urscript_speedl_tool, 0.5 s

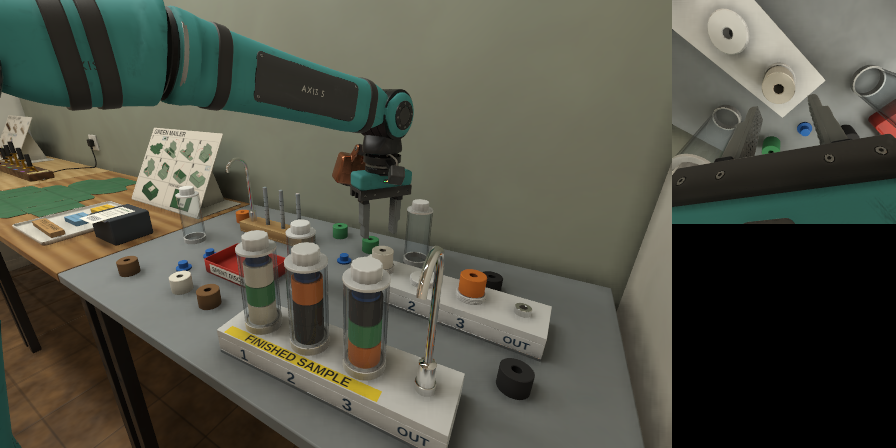R 86 262 625, 0 100 0, -92 0 -38, 54. Camera 396, 0 37 93, 100 1 0

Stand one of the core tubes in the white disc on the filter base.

speedl(in_tool([-0.207, 0.065, -0.068, 0.00, 0.01, -0.06]), a=5)
rq_move(191)
